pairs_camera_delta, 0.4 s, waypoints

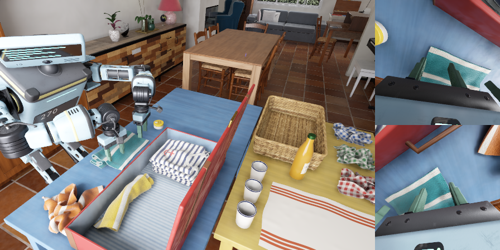R -313 128 1018, -4 82 57, -64 42 -64, 55. L -226 35 1171, -7 86 51, -21 48 -85, 55. Base. Camera 740, 4 -84 -54

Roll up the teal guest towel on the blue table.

R: position x=+0 y=+0 z=+2 rotation rx=+1.5 ry=-10.7 rz=-9.0 | L: position x=+1 y=-1 z=+3 rotation rx=-2.4 ry=+11.8 rz=+6.5 | base forward=+0 left=+0 turn_left=+0.0
